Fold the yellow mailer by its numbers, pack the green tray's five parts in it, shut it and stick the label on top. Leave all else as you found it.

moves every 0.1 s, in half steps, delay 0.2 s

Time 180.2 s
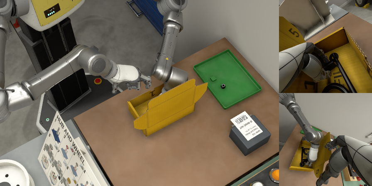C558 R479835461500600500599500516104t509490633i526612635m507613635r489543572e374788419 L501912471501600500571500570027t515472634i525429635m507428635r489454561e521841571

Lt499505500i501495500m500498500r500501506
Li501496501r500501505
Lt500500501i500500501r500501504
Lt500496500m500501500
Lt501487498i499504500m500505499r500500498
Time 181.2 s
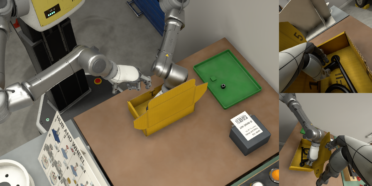C558 R479835461500600500599500516104t509490633i526612635m507613635r489543572e374788419 L501902471501600500571500570030t515471634i526425635m507425635r489456571e525836574

L496486505
L500500500501500502500
hold
L498498501
hold
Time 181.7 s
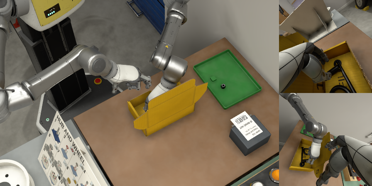C558 R479835461500600500599500516104t509490633i526612635m507613635r489543572e374788419 L501896473500600500571500570035t514475634i526424635m507424635r489456571e527834575

L505488511500498500500t500502500i500497500m500498500
L522460533500488500500m500497500
L544442552500480500500t500502500
L567456562500472500500
L584484562500470500500
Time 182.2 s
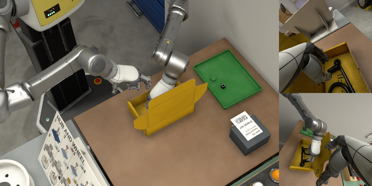C558 R479835461500600500599500516104t509490633i526612635m507613635r489543572e374788419 L505889478500600500566500575040t514477634i526421635m507421635r489456571e530831582

L591500558500468500500
L591500558500468500500
L589500556500468500500
L588498557500468500500
L589498556500468500500
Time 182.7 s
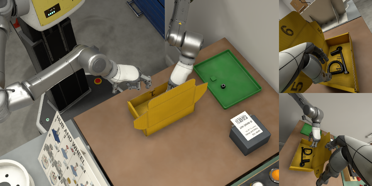C558 R479835461500600500599500516104t509490633i526612635m507613635r489543572e374788419 L527888494500600500543500590040t514477634i526421635m507421635r489456571e533827602

L589498556501468497500
L589500556502470499500
L589500556500468500500
L586502551500468500500
L587508541501468497500
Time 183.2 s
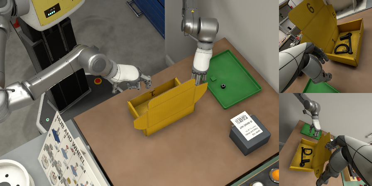C558 R479835462500600500599500516104t509490633i526612635m507613635r489543572e374788419 L550888508499600500516500599040t514477634i526421635m507421635r489456571e533822616

L585522523501468497500
L580538502499468498500
L577552483500468500500
L566552473502472499500
L536532481501484497500
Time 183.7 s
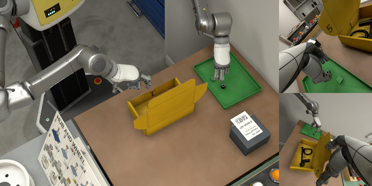C558 R479835462500600500599500516104t509490633i526612635m507613635r489543572e374788419 L573895513499600500487500599040t514477634i526421635m507421635r489456571e531826614

hold
hold
hold
hold
hold
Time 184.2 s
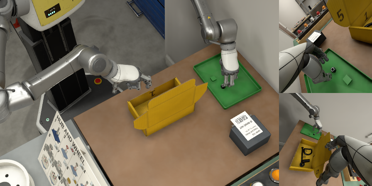C558 R479834462500600500599500516104t509490633i526612635m507613635r489543572e374788419 L578899511500600500480500598040t514477634i526421635m507421635r489456571e531829610

L497498495
L495498496
hold
hold
hold
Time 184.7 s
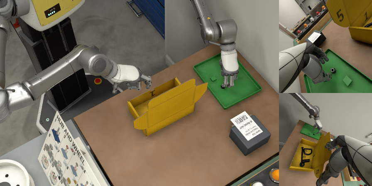C558 R479835462500600500599500516104t509490633i526612635m507613635r489543572e374788419 L577900511500600500480500598040t514477634i526421635m507421635r489456571e531829610

L497520499
L496540498
L496546498
L497534499
L496530501
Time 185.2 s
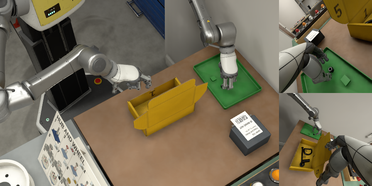C558 R479835462500600500599500516104t509490633i526612635m507613635r489543572e374788419 L577906510500600500480500598040t514477634i526421635m507421635r489456571e530832607

L497528502
L497516499
hold
hold
Lt500498500i500502500m500502500
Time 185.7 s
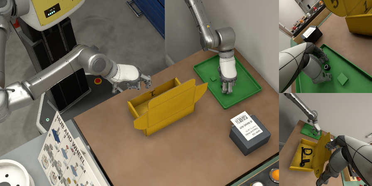C558 R479835462500600500599500516104t509490633i526612635m507613635r489543572e374788419 L577911510500600500480500598041t514478634i526421635m507421635r489456571e528834605

Lt501495500i500505500m500505500
Lt501491500i500508500m500508500
L497502502t502488500i500510500m500510500
Lt502488500i500511500m500511500
Lt502489500i500505500m500505500
Lt501495500i500505500m500505500
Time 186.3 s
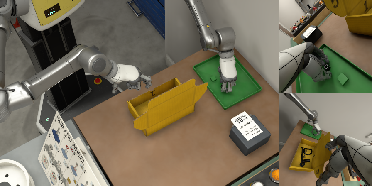C558 R479835462500600500599500516104t509490633i526612635m507613635r489543572e374788419 L577911510500600500480500598021t515470635i526432636m507432635r489456571e528834605

Lt501494500
Lt501494498i499503499m500502499
Lt501487496i499504498m499504498r500500497
Lt502482494i498507497m499506497
Lt502482494r500500497
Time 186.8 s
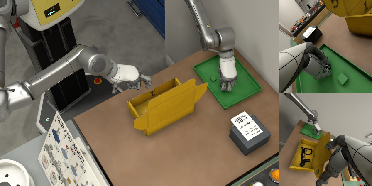C558 R479835462500600500599500516104t509490633i526612635m507613635r489543572e374788419 L577911510500600500480500598014t516466635i526436635m507436635r489456571e528834605

Lt501483494i498509497m500506497r500500497
Lt501483494r500500497
Lt501483495r500500497
L497498499t501483495r500499497
L497484499t501483495r500499497
